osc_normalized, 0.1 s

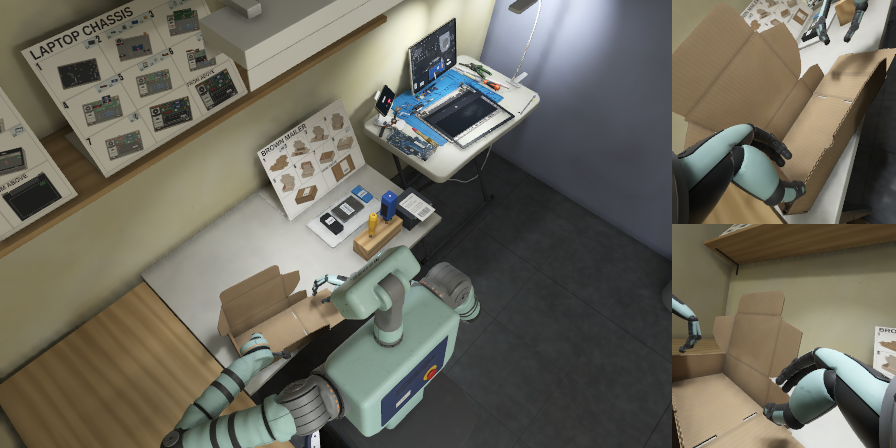R 371 -78 102, 16 72 -67, 89 18 41, 25, tips 13 21 104, 18 58 105, 4 58 105. L 342 179 107, -10 3 -99, -91 40 10, 30, tips 13 -18 104, 18 -61 105, 4 -61 105. Base. Camera -245 435 1597, 43 -40 -81, -68 -74 1

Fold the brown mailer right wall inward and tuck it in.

[0.056, -0.053, -0.016, 0.072, 0.089, -0.072, 0.38, 0.000, 0.000, 0.000, 0.000, 0.000, 0.000, 0.000, 0.000, 0.000, -0.016, -0.038, -0.055, 0.007, 0.004, 0.079, 0.25, 0.000, 0.000, 0.000, 0.000, 0.000, 0.000, 0.000, 0.000, 0.000, 0.000, 0.000, 0.000]
